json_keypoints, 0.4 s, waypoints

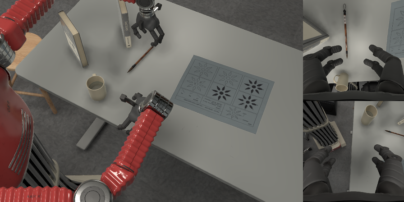R 456 134 212, -40 37 -84, 43 88 19, 105, tips 18 -62 147, 18 59 148, -18 59 148, -18 -59 148. L 512 547 150, 0 1 -100, 79 -62 0, 64, tips 18 46 146, 18 -35 136, -18 -35 136, -18 35 136. Camera 565 -512 1319, -3 54 -84, 100 0 -3
{"right": {"points": [504.0, 89.1, 312.6, 429.2, 78.4, 200.3, 482.8, 188.9, 223.7], "thumb": [18.4, -61.6, 147.4], "index": [18.4, 59.4, 147.8], "middle": [-18.4, 59.4, 147.8], "ring": [-18.4, -59.2, 147.8]}, "left": {"points": [512.0, 546.0, 270.4, 545.5, 520.7, 150.4, 479.0, 572.5, 150.5], "thumb": [18.4, 45.5, 146.4], "index": [18.4, -34.8, 136.4], "middle": [-18.4, -34.8, 136.4], "ring": [-18.4, 34.8, 136.4]}}

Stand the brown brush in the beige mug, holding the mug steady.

{"right": {"points": [470.2, 121.4, 243.9, 370.6, 136.8, 150.8, 452.7, 238.6, 174.7], "thumb": [18.4, -64.3, 146.3], "index": [18.4, 64.7, 146.4], "middle": [-18.4, 64.7, 146.4], "ring": [-18.4, -64.6, 146.4]}, "left": {"points": [523.9, 580.9, 224.4, 547.0, 564.4, 104.5, 502.5, 599.2, 104.4], "thumb": [18.4, 29.6, 130.8], "index": [18.4, -22.0, 130.7], "middle": [-18.4, -22.0, 130.7], "ring": [-18.4, 22.0, 130.7]}}
